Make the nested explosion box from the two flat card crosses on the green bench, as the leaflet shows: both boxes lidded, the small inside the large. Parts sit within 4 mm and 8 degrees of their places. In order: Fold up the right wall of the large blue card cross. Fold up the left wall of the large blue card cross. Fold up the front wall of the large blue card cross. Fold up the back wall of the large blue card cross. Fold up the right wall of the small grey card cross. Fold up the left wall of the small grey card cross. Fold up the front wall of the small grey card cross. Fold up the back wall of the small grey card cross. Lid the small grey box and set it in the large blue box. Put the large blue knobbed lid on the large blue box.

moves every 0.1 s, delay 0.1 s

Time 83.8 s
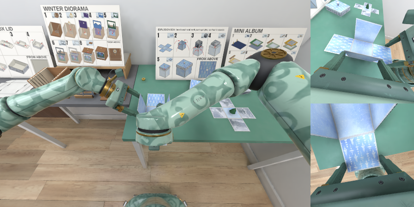C548 R500607294501597526600500497096e565534306 L485590325576565499498500400096e387561280 E500549

hold
R500498500
R500495500
R500491501
R500484503
R500478505
R500474507
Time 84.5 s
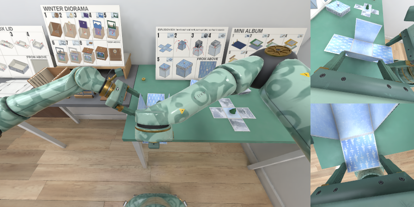C548 R501602295502597524600499497097e566531305 L485590325576565499498500400096e387560280 E500549

R500474510
R500477512
R500481512
R500486509
R499492506502501502512
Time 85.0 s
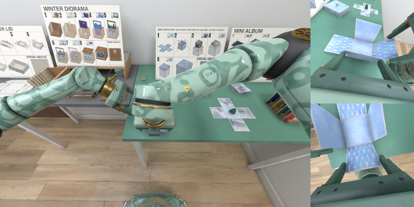C548 R501591301502597524600498498097e569524304 L485590324576565497497499400096e387560280 E500549

R499495503
hold
hold
R500501499500501500495
R500502493
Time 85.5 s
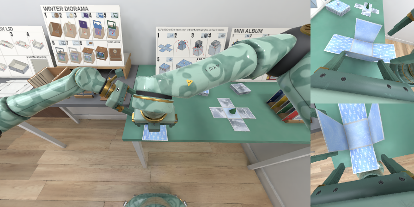C548 R501590302501597526600500497109e570524304 L485590325576565499499500400096e386560280 E500549

R500504486500500500478
R500508476
R500513468500500500469
R500517469e483507502
R500520475500500500484
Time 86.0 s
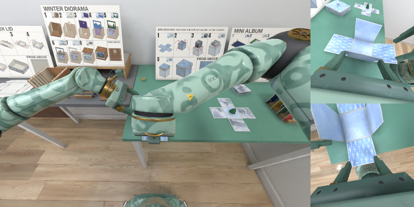C548 R500594290501597526600500497051e564526305 L485590325576565499498500400096e386561280 E500549

R500519489
R500514500
R500504508
R500493513
R501483515
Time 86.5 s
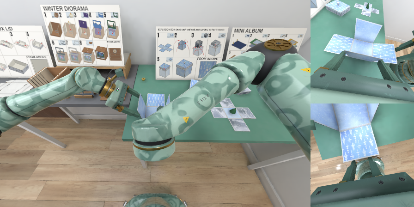C548 R500601288501597526600500497036e563529305 L485590325576565499499500400096e386560280 E500549

R501477518
R501476523
R500477528
R500482532
R500487534499500500500
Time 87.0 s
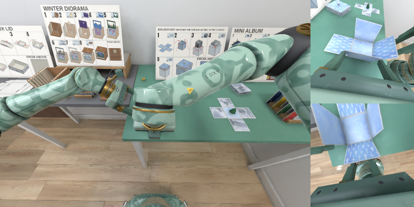C548 R501589301501597526600500497036e570522303 L485590325576565499499500400096e386560280 E500549

R501493535497500500500
R501499535495500500500
R500506534493500500500
R500512532491500501500
R500519528491500501500
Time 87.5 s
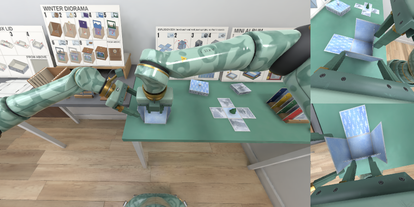C548 R501589320501599516600500497036e572525304 L485590325576565499499500400096e386560280 E500549

R500523524493500500500
R500521517495500500500
R500517511
R500510506500500500500
R500504502500500500500
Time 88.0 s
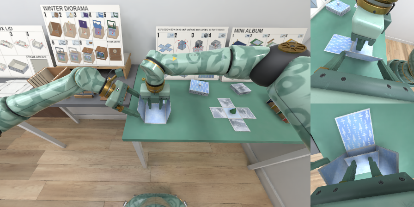C548 R502600330500600505600500497036e569532305 L485590325576565499498500400096e386560280 E500549

hold
hold
hold
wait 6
R500499499
R500496498
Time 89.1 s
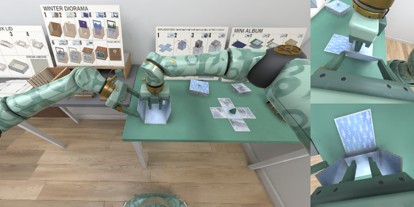C548 R502600331500600505600500497036e569532305 L485590325576565499498500400096e386560280 E500549

R500492495501500500500
R500484488503500500500
R500477480506500500500
R500475471509500500500
R500478465510500499500
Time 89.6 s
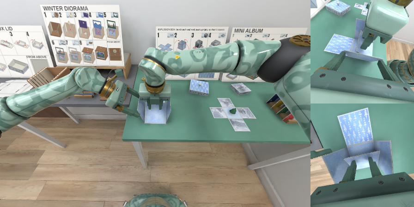C548 R501591322500599514600500497036e572526304 L485590325576565499498500400096e386560280 E500549

R500485462509500499500
R500492462508500500500
R500498469505500500500
R500500479
R500501489
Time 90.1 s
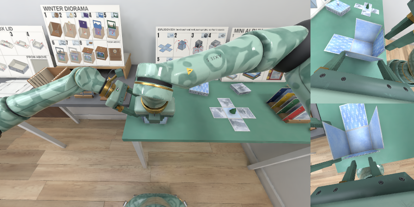C548 R501587305501597526600500497036e571520303 L485590325576565499498500400096e386560280 E500549

hold
R500500499
hold
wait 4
R501499499
hold
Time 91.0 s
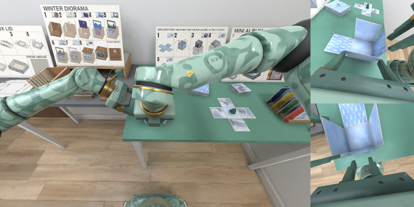C548 R501587304501597525600500497036e571521303 L485590325576565499498500400096e386560280 E500549

hold
hold
R500493499499500500500
R502487500498500500509
R506483506495500500500
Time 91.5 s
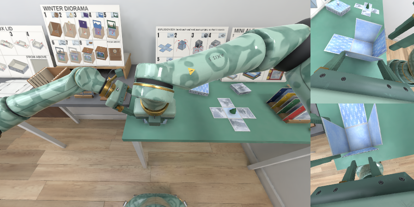C548 R501584304501597524600500497045e572519302 L485590325576565499498500400096e387560280 E500549

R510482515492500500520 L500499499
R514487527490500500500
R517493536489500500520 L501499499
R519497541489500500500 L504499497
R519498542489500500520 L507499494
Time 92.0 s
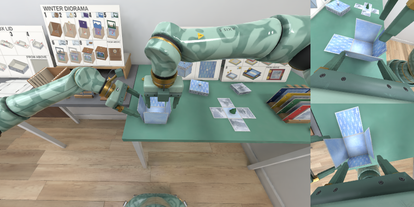C548 R509578320501600505600500497085e580519301 L485590324576565499498500400096e387560280 E500549

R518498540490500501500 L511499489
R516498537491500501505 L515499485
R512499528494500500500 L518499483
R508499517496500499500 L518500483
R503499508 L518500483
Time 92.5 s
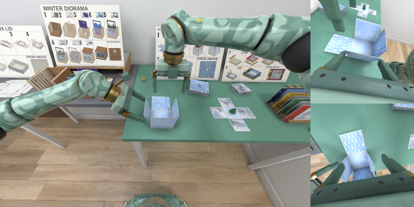C548 R517578337500599489600500497110e577520302 L493590317576565499499500400097e389562282 E500549

L516499484
L512499488
L508499492
L504500496
hold
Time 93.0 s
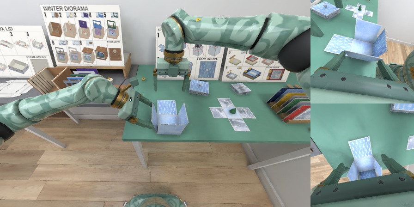C548 R518578338500599489600500497110e577520302 L499590311576565499498500400096e391563284 E500549

hold
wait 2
R500505502498500500500
R500512505495500501500
R500522509493500501500
R500531512491500500500
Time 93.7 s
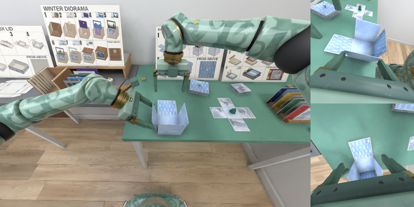C548 R518582340499599485600500497110e573524303 L499590311576565499498500400096e391563284 E500549

R499536511492500500500
R499536508495500500500
R500531504498500500500
R500526501
R500520499
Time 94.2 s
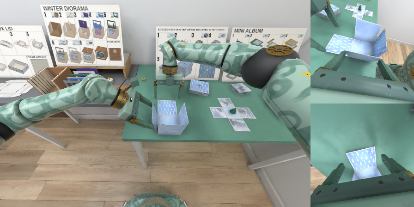C548 R518600344500596474600500498110e566535305 L499590311576565499498500400096e391563284 E500549

R500514500
R500509500
R500506500
hold
hold
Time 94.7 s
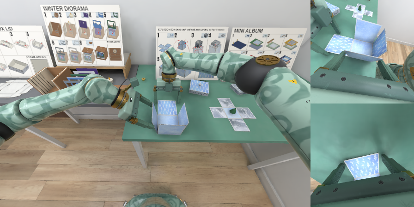C548 R518607344500597474600500497110e565538306 L499590311576565499498500400096e391563284 E500549

hold
hold
hold
R500502499
R500503499
R500505499
R500506499
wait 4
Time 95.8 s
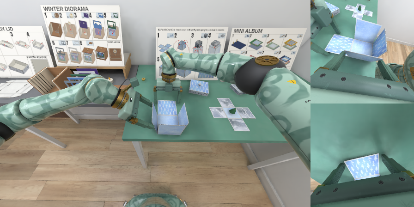C548 R518607345500597475600500497110e565538306 L499590311576565499498500400096e391563284 E500549

hold
hold
R500504498499500500495
R501503497
R501502496499500500479
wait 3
